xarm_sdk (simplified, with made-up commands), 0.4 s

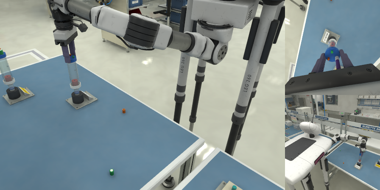R 544 -482 229, 0 0 -100, 90 43 0, 45. Base. Camera 1116 260 642, -69 -46 -56, -56 83 1
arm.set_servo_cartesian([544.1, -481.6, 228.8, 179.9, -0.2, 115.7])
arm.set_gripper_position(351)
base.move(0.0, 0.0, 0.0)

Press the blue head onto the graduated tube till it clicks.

arm.set_gripper_position(482)
